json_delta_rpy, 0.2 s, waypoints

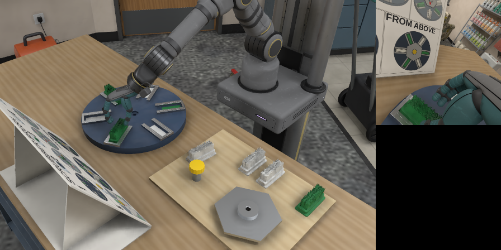R 623 -73 78, 22 10 -97, 56 -83 4, 34, tips 13 16 104, 17 62 106, 4 62 106. Base. Camera 1036 654 726, -53 -56 -63, -73 69 0

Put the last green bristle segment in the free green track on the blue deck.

{"arm": {"position": {"x": -10.8, "y": 34.4, "z": 21.6}, "rotation": {"roll": -1.2, "pitch": 2.4, "yaw": 12.0}, "grip": 0.48, "thumb": {"thumb_x": -0.4, "thumb_y": -2.5, "thumb_z": 0.0}, "index": {"index_x": 1.0, "index_y": 3.0, "index_z": 0.0}, "middle": {"middle_x": 0.0, "middle_y": 3.1, "middle_z": 0.0}}, "base": {"forward": -0.1, "left": -0.1, "turn_left": 0.0}}
